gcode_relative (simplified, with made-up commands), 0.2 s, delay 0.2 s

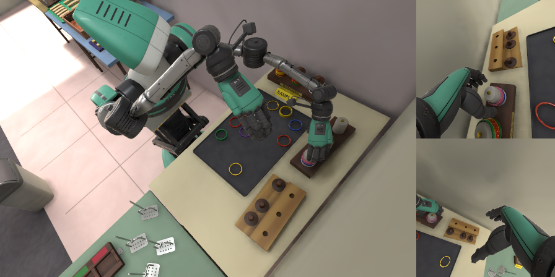R 586 -18 471, 0 0 -100, 99 -17 0, 96, tips 15 -12 123, 21 106 124, 4 106 125, -13 107 122, -28 104 102. L 700 177 120, 1 1 -100, -52 86 0, 69, tips 15 -5 124, 21 -89 126, 4 -89 125, -13 -89 122, -26 -88 109. Base. Camera 816 -288 985, -46 26 -85, 73 66 -20

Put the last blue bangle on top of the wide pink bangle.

T2 G91 G1 X-32.0 Y29.9 Z0.6 A0.1 B0.2 C-3.7 S69.3
T2 M100 (little) -0.6 -1.3 -0.6
